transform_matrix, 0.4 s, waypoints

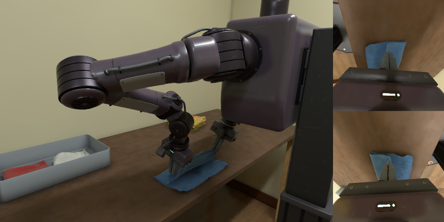R 291 -150 865, 28 16 -95, -96 -2 -29, 2. L 288 134 866, 29 -15 -95, 96 3 29, 2. Base. Camera -199 659 1271, 69 -68 -25, -70 -71 2
right matrix: 0.067 -0.956 0.284 0.291 -0.987 -0.021 0.162 -0.150 -0.149 -0.291 -0.945 0.865; gripper: 0.002
left matrix: 0.018 0.957 0.289 0.288 0.989 0.025 -0.148 0.134 -0.149 0.288 -0.946 0.866; gripper: 0.002
base: 0.000 0.000 0.000

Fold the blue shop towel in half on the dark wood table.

right matrix: 0.069 -0.952 0.298 0.274 -0.987 -0.021 0.162 -0.150 -0.148 -0.305 -0.941 0.850
left matrix: 0.022 0.952 0.305 0.271 0.989 0.025 -0.149 0.134 -0.149 0.304 -0.941 0.852
